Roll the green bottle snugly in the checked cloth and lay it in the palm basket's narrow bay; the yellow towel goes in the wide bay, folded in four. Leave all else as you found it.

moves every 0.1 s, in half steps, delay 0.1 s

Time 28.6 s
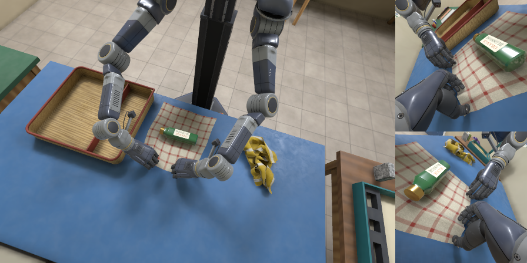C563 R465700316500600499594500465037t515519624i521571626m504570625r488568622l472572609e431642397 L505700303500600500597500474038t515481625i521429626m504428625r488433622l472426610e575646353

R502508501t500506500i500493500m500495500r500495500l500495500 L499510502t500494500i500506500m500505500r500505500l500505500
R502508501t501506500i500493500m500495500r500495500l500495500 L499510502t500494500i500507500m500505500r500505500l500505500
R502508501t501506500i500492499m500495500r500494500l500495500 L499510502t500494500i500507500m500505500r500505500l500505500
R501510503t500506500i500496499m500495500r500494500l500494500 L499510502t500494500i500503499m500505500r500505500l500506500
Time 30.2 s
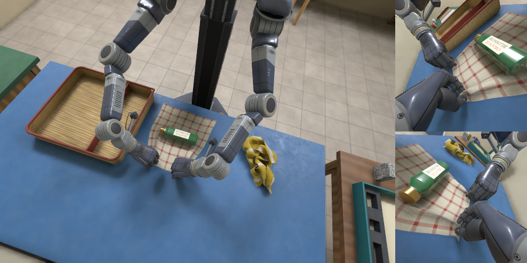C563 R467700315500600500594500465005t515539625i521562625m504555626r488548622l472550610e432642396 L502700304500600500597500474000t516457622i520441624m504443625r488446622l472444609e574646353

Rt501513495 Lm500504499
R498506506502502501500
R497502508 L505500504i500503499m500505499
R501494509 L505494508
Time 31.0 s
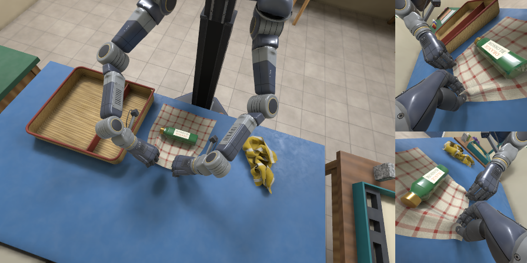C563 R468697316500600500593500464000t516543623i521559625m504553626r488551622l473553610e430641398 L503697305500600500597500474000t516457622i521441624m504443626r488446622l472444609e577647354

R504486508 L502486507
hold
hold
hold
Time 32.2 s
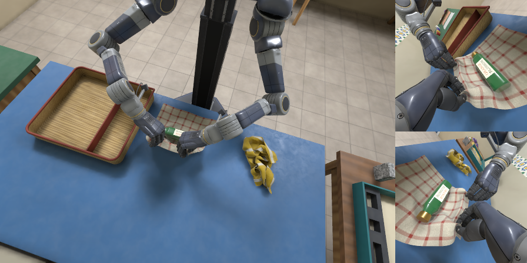C563 R473680331492596473593498464000t516543623i521559625m504553626r488551622l473553610e416645418 L507680320491596473597502474000t516457622i521441624m504444626r488447622l472444609e596656364

R526502575468498512500 L523502577466500511500
R525514573468498512500 L525516573469500510500
R520522561473500509500e520546586 L520524561473500509500e511556615
R517530547478500507500e523538577 L515528546478500507500e505542610
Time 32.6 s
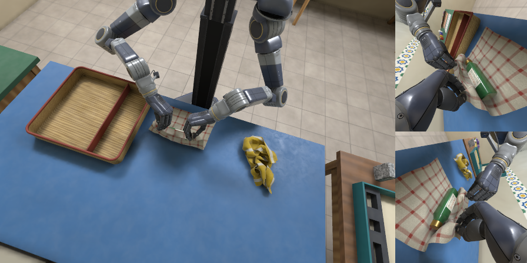C563 R478679347484585449593497465000t516543623i521558625m504553626r488551622l473553610e416655438 L512680336483585450596503473000t516457622i521441624m504444626r488447622l472444609e604670386

R513534539480500508500e528532574 L513532539479500505500e511524598
R511538534483500506500 L511536534481500506500e534502576
R511540529485500505500 L511540529485500505500e544488554
R508532520490500503500 L510534521493500502500e533486531
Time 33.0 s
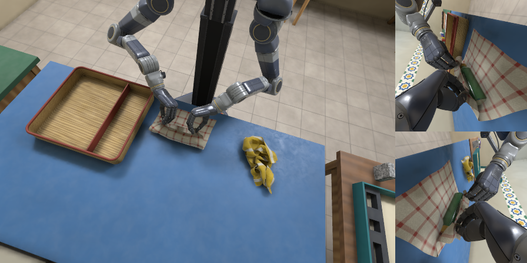C563 R481686355480575437594496465000t516543623i521559625m504553626r488551622l473553610e422662456 L515686344479574436596504473000t516457622i521441624m504444626r488447622l472444609e608676408

R505520510 L504522512497500501500e518490515
R502512505499498502500 Le509496505
L501504503
hold
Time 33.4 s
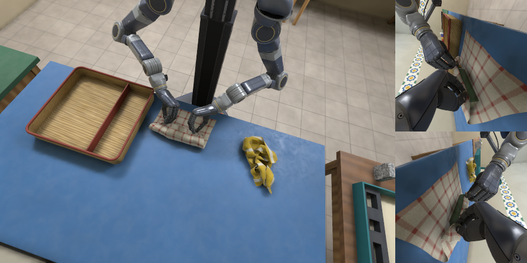C563 R482691358479571433594496466000t516543623i521559625m504553626r488551622l473553610e424663462 L516691347478571433596504473000t516457622i521441624m504444626r488447622l472444609e613674413

R499498502
hold
Rt501510496m500494497 Lr500499500
R501500503t500501499i500502500m500502499r499507501l498507501 L501502503t500501499i500497500m500498499r499493500l499493502
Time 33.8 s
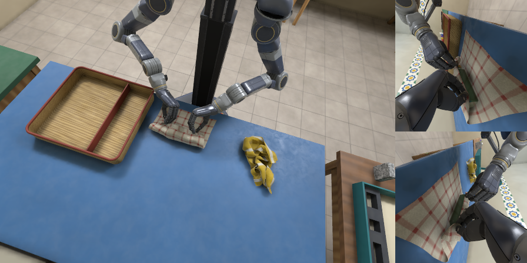C563 R482691358479571433594496466000t516543623i521559625m504553626r488551622l473553610e424663461 L516691347478571433596504473000t516457622i521441624m504444626r488447622l472444609e613674413

R501502503500502500500t499483501i500514501m500512499r499518501l498515502 L501504503t499518502i500486502m500487500r499482501l498486502e512492490
R501506504t499471501i500521501m500524500r500527500l499525500 L502506505498500499500t499529502i500479502m500482500r500480500l500477500e518488485
R501506504t499472501i500518500m500519500r501520499 L502506505t499526502i500482501m500479500r501480499l500483500e515490488
R501504503m500515500r501510499l500515498 L501504503500502500500l501488499e508494495
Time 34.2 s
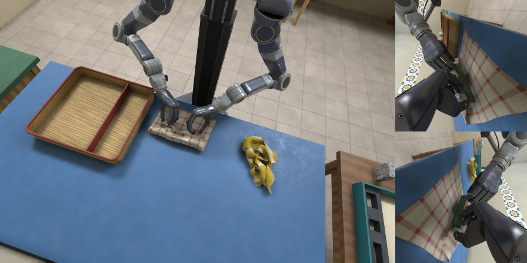C563 R482692358478571433594496465035t515523625i521575626m504570626r487573623l471573611e424664462 L516692347478571433596503473037t515478624i521424626m504429626r487428622l471425610e615672411

R501504503m500508500r500506499l501508499 L501504503l501494499e503496497
Lr500498500l501496499
R501500503 L503500503
R501500509503500499500 L505500508503500499500
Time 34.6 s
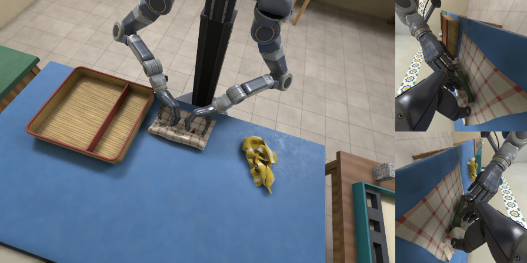C563 R482693358478571433594496465054t515512624i521581625m504581625r487582622l472584610e424664463 L516693347478571433596503472054t515487625i521419626m504419625r488419622l472417609e616671411

R502500518507500498500 L509500516507500498500
R502500529511500498500 L515500524511500498500
R502500535515500495500 L518500528515500495500e518486492
R502496535522500493500 L519496528521500490500e511490483
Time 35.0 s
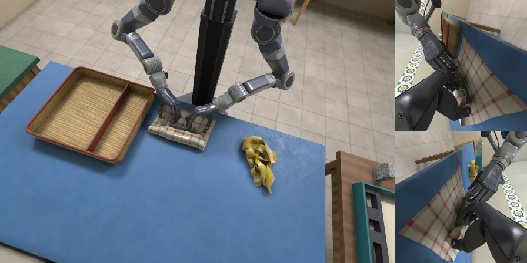C563 R483693363479576438594497465054t515512624i521581625m504581625r487582622l472584610e423662463 L519694351479575438596504472054t515488625i521418626m504419625r488418622l472416609e619670411

R502492530527500491500 L518492526527500491500
R500488528529500489500 L518488521531500490500
R500486528531500490500e484488473 L518486521532500488500
R501486526534500489500 L518486521532500488500
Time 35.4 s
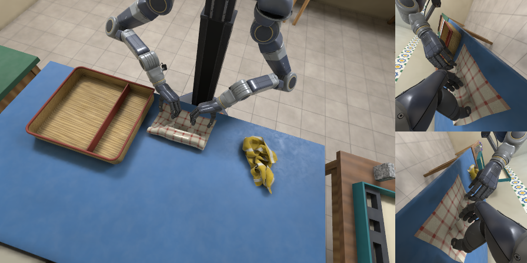C563 R483692370485588455593497464054t515512624i521581625m504581625r487582622l472584610e418658461 L523692357485588455596502473054t515488625i521418626m504419625r488418622l472416609e619668406

R501488526534500489500 L516488521534500489500
R501494526532500488500 L515494523534500489500
R501500526531500490500 L515500523531498490500
R504504525531500490500 L514504520529498489500
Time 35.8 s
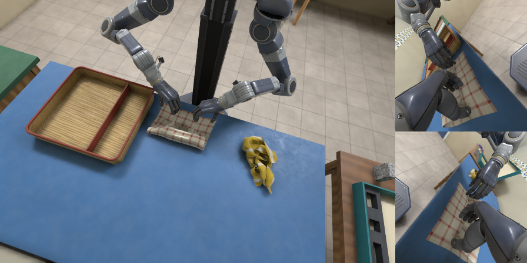C563 R483691377493598479593498464054t515512624i521581625m504581625r487582622l472584610e415655455 L527691363493598479596501473054t515488625i521418626m504419625r488418622l472416609e617668398

R503506522529500491500 L513506517529500489500
R501506515522500493500 L510506514522500493500
R502504511515500495500 L505506510512500496500
L502502507507500498500
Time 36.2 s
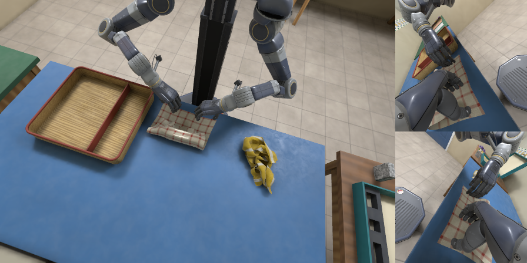C563 R484692381499600498593500464054t515512624i521581625m504581625r487582622l472584610e414654450 L529692367499600498597500474054t515488625i521418626m504419625r488418622l472416609e616667394

hold
hold
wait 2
R500504500 L502504501
R500510500 L502512501
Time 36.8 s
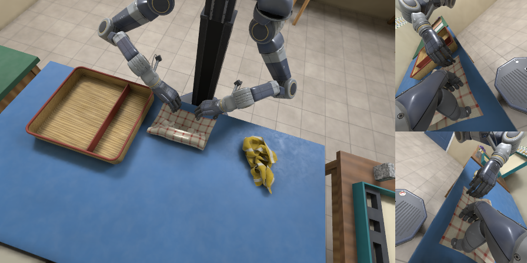C563 R484692382500600500593500464054t515512624i521581625m504581625r487582622l472584610e414654450 L529692367500600500596500474054t515488625i521418626m504419625r488418622l472416609e616667393

R501518503 L501520498
R502526501500502500500 L501524498
R500528500 L503526499
R502526501500500500500 L503526499
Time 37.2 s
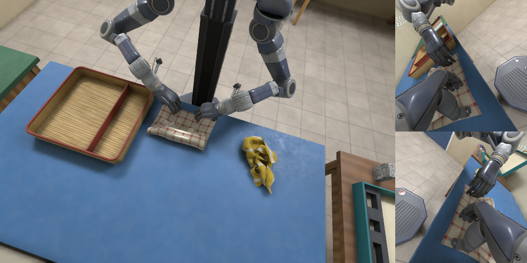C563 R484697382500600500593500463054t515512624i521581625m504581625r487582622l472584610e415656451 L529697367500600500597500474054t515487625i521418626m504419625r488418622l472416609e616668395

R502520501 L502520501
R502512501 L500512500
R500506500
Rm500501500 L502506501
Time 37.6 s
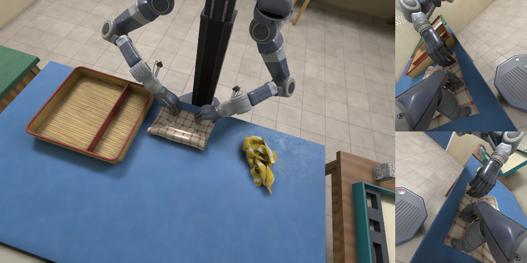C563 R484700382500600500593500463054t515512624i521581625m504580625r487582622l472584610e416657452 L530700367500600500596500474054t515488625i521419625m504419625r488418622l472416609e616668397

hold
Lt501500500m500499500
Rt500505500i500496500m500497500r500496500l501497500 Lt501495500i500504500m500504500r500504500l500504500
R500504500t500506500i500495500m500496500r500495500l501496500 L500506500i500505500m500505500r500505500l500505500
